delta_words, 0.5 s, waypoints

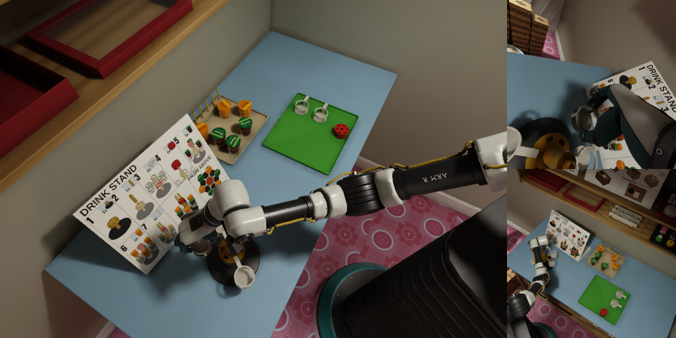R -143 784 256, 0 100 3, -96 0 -29, 48, tips 15 13 124, 24 76 125, 6 77 125, -11 42 56, -22 42 51. Base. Camera 1745, 0 84 54, 100 0 0

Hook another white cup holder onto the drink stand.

R right 31 down 17 near 67 tipnear 1 cw 2 close 15t501523496i499489498m500488497r500500500l501499500 B500500500
